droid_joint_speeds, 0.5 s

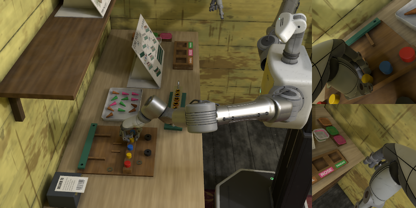R joints 72 134 -57 111 -93 86 -115, 347 -610 332, 0 0 -100, 42 -91 0, 104, tips 9 -10 133, 25 112 135, 7 113 135, -11 113 131. L joints 95 56 -113 108 47 -50 101, 711 184 52, 0 0 -100, -100 -7 0, 17, tips 15 -32 134, 26 -65 135, 7 -65 136, -11 -43 71. Torso joints 639. Base. Camera 447 1370 1189, 10 -78 -61, -99 -12 0

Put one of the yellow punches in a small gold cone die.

[0.00, 0.00, -0.01, 0.00, 0.00, -0.01, 0.00, 0.00, 0.000, 0.000, 0.000, 0.000, 0.000, 0.000, 0.000, 0.000, 0.000, 0.000, 0.000, 0.000, 0.07, 0.03, 0.00, 0.03, 0.08, -0.01, -0.04, 1.00, 0.002, -0.018, -0.004, -0.002, 0.002, -0.001, -0.002, 0.010, -0.004, 0.000, 0.000, -0.004, 0.002, 0.000, 0.000, 0.000]
